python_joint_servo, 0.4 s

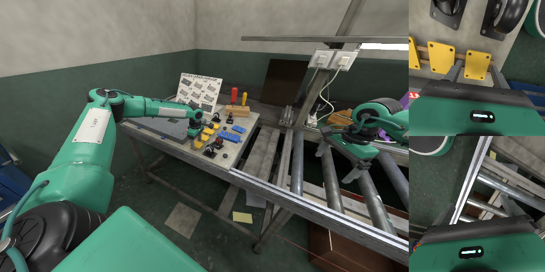R joints 102 35 -97 89 -80 91 -72, 641 -180 184, 0 -1 -100, 82 58 -1, 110. L joints 103 52 -122 83 101 -69 -60, 652 413 27, 1 0 -100, -100 -4 -1, 70. Torso joints 536. Base. Camera 131 45 563, 68 41 -60, 51 -86 0
right.servo_j([1.784, 0.617, -1.684, 1.559, -1.404, 1.588, -1.251])
right.gripper.move(0.110)
left.servo_j([1.790, 0.901, -2.124, 1.447, 1.756, -1.207, -1.054])
left.gripper.move(0.070)
torso.move(0.536)
base.move(0.000, 0.000, 0.000)

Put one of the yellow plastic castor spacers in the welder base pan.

right.servo_j([1.784, 0.616, -1.685, 1.559, -1.404, 1.588, -1.251])
left.servo_j([1.789, 0.900, -2.123, 1.443, 1.758, -1.209, -1.057])
left.gripper.move(0.042)
